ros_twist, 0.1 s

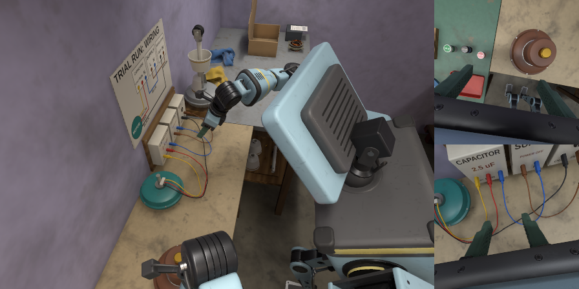R 586 -302 185, 49 0 -87, 1 -100 1, 51. L 453 295 298, 25 0 -97, -1 -100 0, 110. Base. Camera 346 452 922, 16 -67 -72, -98 -22 -2

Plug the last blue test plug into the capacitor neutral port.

right_twist: {linear: {x: 0.000, y: 0.000, z: 0.000}, angular: {x: 0.00, y: 0.00, z: 0.00}}
right_gripper: {position: 0.051}
left_twist: {linear: {x: 0.000, y: 0.000, z: 0.000}, angular: {x: 0.00, y: 0.00, z: 0.00}}
left_gripper: {position: 0.110}
cmd_vel: {linear: {x: 0.000, y: 0.000}, angular: {z: 0.00}}
